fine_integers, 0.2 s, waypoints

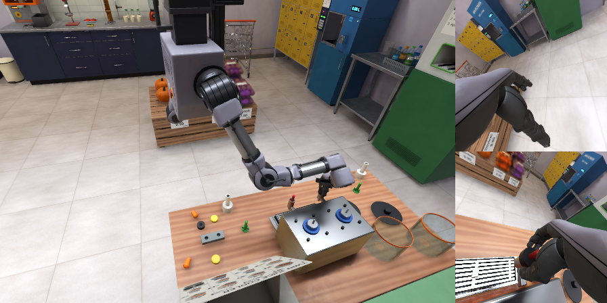R 529 -353 201, 0 -2 -100, 56 83 -1, 43, tips 15 18 124, 23 76 126, 5 76 125, -11 40 66, -27 38 59. L 340 340 292, 0 0 -100, -87 -50 0, 96, tips 15 12 123, 26 -105 124, 5 -106 125, -16 -106 122, -40 -102 103. Base. Camera -174 -871 1038, 28 72 -64, 94 -34 3
52859,-35295,20056,9161,29964,-210,4327,1528,1756,12434,2308,7580,12555,500,7587,12494,-1133,4034,6608,-2709,3779,5909,33973,34001,29238,-27171,15710,-29,9600,1503,1198,12309,2592,-10543,12444,500,-10619,12530,-1611,-10633,12168,-3972,-10202,10319,0,0,0

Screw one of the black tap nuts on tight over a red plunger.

52885,-35289,20137,2020,31336,-41,4356,1523,1699,12435,2267,7547,12551,500,7599,12586,-1142,4001,6573,-2716,3792,5908,33921,33991,29252,-27117,15796,7,9600,1500,1194,12310,2592,-10540,12445,500,-10616,12531,-1611,-10632,12169,-3972,-10201,10319,32,42,-3
